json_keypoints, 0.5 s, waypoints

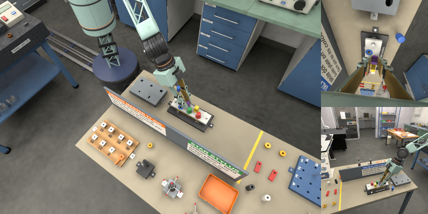R 411 -1063 83, 31 -36 -88, 76 65 0, 25. Base. Camera 204 -1533 930, 7 49 -87, 96 -26 -6
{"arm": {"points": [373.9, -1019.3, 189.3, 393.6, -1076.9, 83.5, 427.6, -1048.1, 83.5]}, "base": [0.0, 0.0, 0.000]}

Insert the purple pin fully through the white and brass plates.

{"arm": {"points": [373.9, -1019.3, 190.2, 387.9, -1081.8, 84.4, 433.3, -1043.3, 84.4]}, "base": [0.1, -0.1, 0.000]}
